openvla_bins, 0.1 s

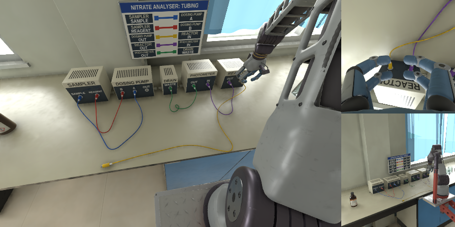R 423 -190 726, 11 50 86, -96 27 -3, 24, tips 19 -22 130, 18 19 129, -18 19 129, -18 -20 129. Base. Head -9 49. Camera 538, 0 -66 -75

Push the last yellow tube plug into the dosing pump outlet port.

112 136 121 134 124 118 52 128 128 128 128 129 129 128 130 129 128 128 129 128 128 128 128 128
